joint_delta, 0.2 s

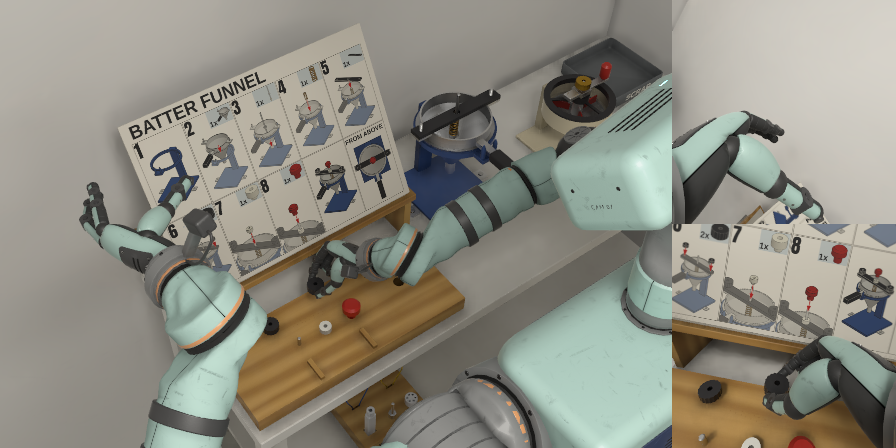R joints 66 21 -86 85 31 -64 150, 504 83 87, 14 56 -82, 97 -25 0, 12, tips 13 22 104, 13 56 105, 5 37 55. L joints 3 76 38 140 72 -79 165, 413 351 551, 82 -57 -5, -56 -82 14, 81, tips 13 10 103, 18 -89 104, 3 -89 105. Torso joints 329. Base. Camera -239 542 1230, 55 -37 -75, -57 -82 -1

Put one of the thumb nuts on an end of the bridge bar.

R511570523580545440524488t501509498i501489497m500500499 L501502501499502499501500 T499 B500500500
